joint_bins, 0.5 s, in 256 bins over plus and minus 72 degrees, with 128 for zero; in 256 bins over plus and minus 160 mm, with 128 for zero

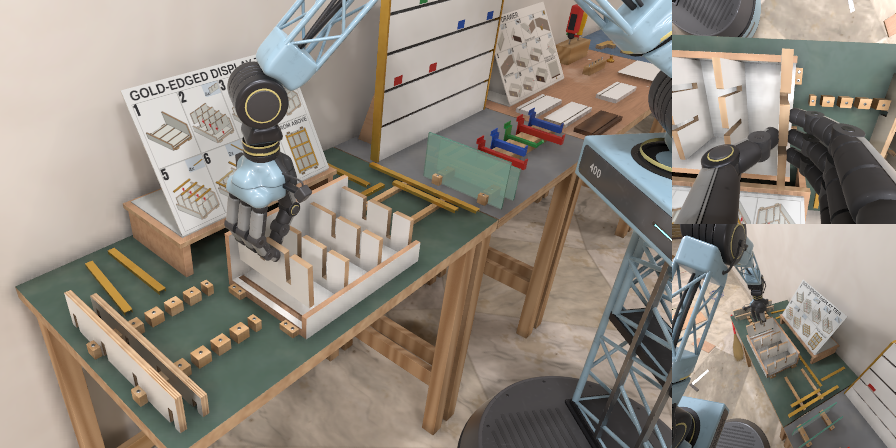R joints 16 45 15 95 -20 44 -29, 761 -83 159, -3 -5 -100, 79 61 -5, 6, tips 0 -17 176, 30 13 178, 0 13 178, -30 13 178. Torso joints 587. Base. Camera 794 799 768, -15 -82 -55, -99 15 3

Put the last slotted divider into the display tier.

129 133 128 125 128 126 126 0 128 128 128 128 128 128 128 128 128 128 128 128 128 128 128 128
